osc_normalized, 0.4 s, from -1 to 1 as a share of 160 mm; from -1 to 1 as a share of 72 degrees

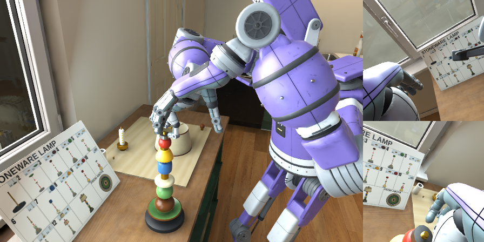R 479 3 336, 2 1 -100, 41 -91 0, 23, tips 17 21 107, 17 73 108, 6 43 74, -10 40 65. L 493 230 481, 0 0 -100, -91 42 0, 96, tips 15 12 123, 21 -106 124, 4 -106 125, -13 -107 122. Base. Camera 675 669 722, -31 -84 -44, -94 34 3

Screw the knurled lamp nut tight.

[0.001, -0.001, 0.257, 0.000, 0.000, 0.000, 0.53, 0.000, 0.000, 0.000, 0.000, 0.000, 0.000, 0.000, 0.000, 0.000, 0.000, 0.000, 0.000, 0.000, 0.000, 0.000, 0.000, 0.000, 0.000, -1.00, 0.000, 0.000, 0.000, 0.000, 0.000, 0.000, 0.000, 0.000, 0.000, 0.000, 0.000, 0.000, 0.000, 0.000, 0.000]
